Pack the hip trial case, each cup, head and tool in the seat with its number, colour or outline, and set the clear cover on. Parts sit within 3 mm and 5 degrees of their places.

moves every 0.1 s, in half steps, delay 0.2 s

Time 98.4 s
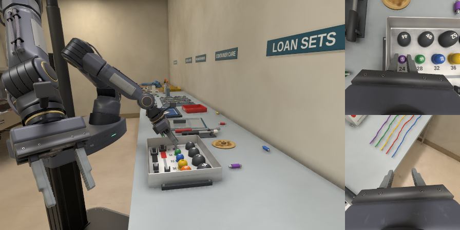C513 R457550323543579456428500430051e399453400 L503584461555584502504500400022e411485451

L499516503
L499516503
L499516503
hold
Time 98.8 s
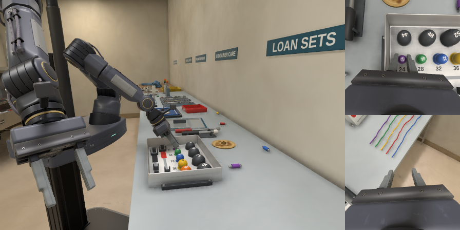C513 R457550323543579456428500430051e399453400 L503587461555584502504500400022e413486451

hold
hold
L499502503500500500510
L499502503500500500509
hold
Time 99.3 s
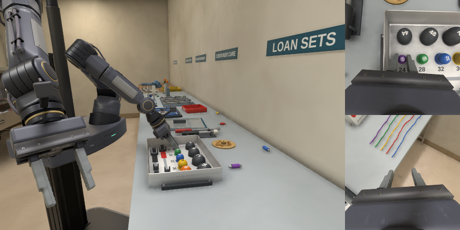C513 R457550323543579456428500430051e400453400 L503589461555584502504500400022e414487451

hold
hold
hold
L500488500
L500468500
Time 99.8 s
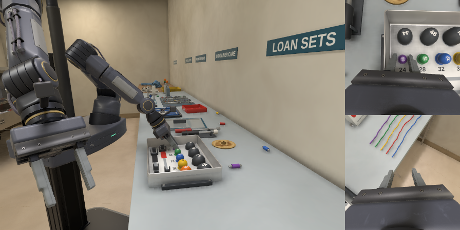C513 R457550323543579456428500430051e400453400 L503589461555584502504500400031e414487451

L503442507
L507424517
L515424533
L528434555500498500500
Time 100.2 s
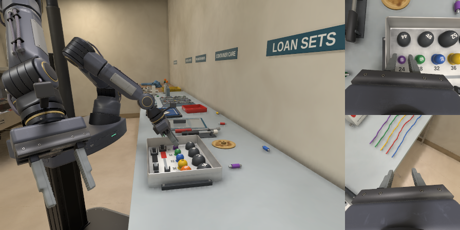C513 R457550323543579456428500430051e399453400 L504580462555584502504500400031e409482454

L540452575e547454531
L544474586499498498500e571452539
L548490589499496498500e586452550
L549496591e593454560
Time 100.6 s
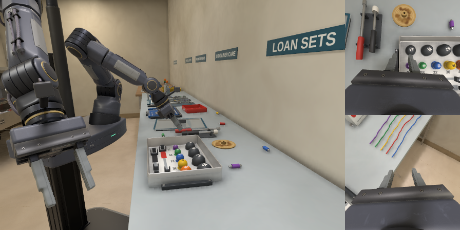C513 R457550323543579456428500430051e400453400 L511567475555584502504500400031e418471461

L546498589501498497500e590460565
L546500589501498497500e585468568
L546506589e584482566
L548514589499496498500e581500552
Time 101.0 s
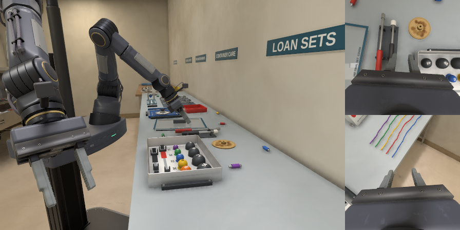C513 R457550323543579456428500430051e399453400 L521566494555583504507500400031e438462476

L537526573e571520522
L525540548e559542487
L513544527
L504536511
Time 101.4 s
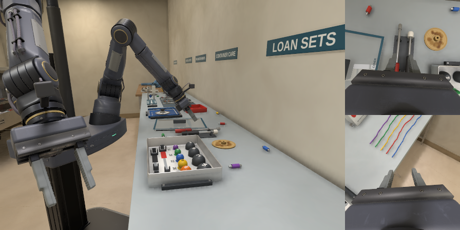C513 R457550323543579456428500430051e399453400 L531571511556583504509499400031e454466481

L499520503
L498510501
hold
L498500501
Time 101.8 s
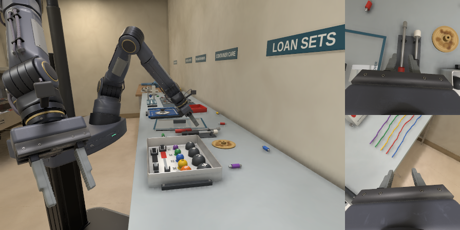C513 R457550323543579456428500430051e399453400 L532578513556583504509500400031e458472477

hold
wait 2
L500512500501500502495
L500524500501502502500
L501530502
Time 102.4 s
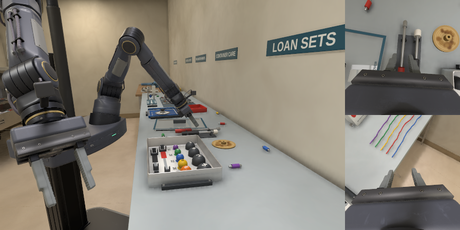C513 R457550323543579456428500430051e399453400 L532579513556583505509500400031e458473476

L501532502
L500526500
L498518501
L498510501
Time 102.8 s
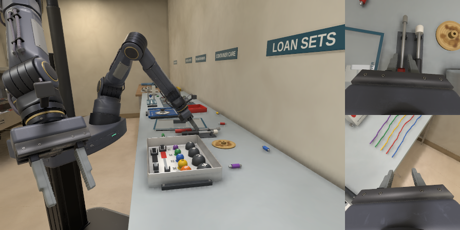C513 R457550323543579456428500430051e399453400 L532585513555583504508500400026e462480472

hold
hold
hold
L499498503500500500474
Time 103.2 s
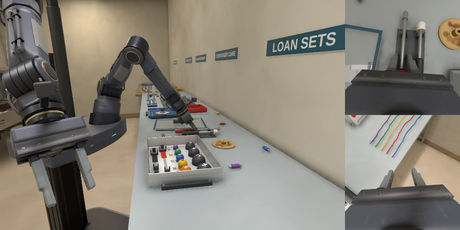C513 R457550323543579456428500430051e399453400 L532587513555583504508500400026e462482472

hold
hold
hold
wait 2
L498486501
